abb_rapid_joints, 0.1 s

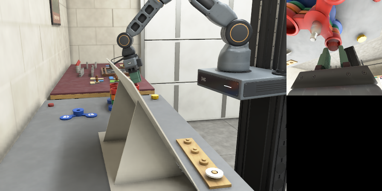R joints 25 43 96 1 56 3, 459 -186 127, -23 12 -97, -48 -87 1, 27. Torso joints 594. Base. Camera 859 952 360, -34 -90 -25, -93 36 -1
MoveAbsJ [25.3,43.4,95.8,0.7,55.5,3.3], vmax, fine, tool0;
g_MoveTo 26.7;
Set_torso [593.7];
Set_base [0.0,0.0,0.0];

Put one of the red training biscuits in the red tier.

MoveAbsJ [25.4,44.6,95.8,1.1,54.1,2.7], vmax, fine, tool0;
g_MoveTo 24.9;
Set_base [-0.2,0.0,0.0];
